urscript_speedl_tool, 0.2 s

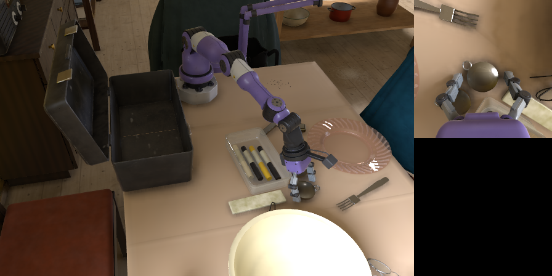R 263 751 606, 30 92 -24, -62 0 -79, 78. Camera 763, 0 68 73, 100 0 0

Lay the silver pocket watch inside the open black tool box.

speedl(in_tool([0.000, 0.000, 0.000, 0.00, 0.00, 0.00]), a=5)
rq_move(106)
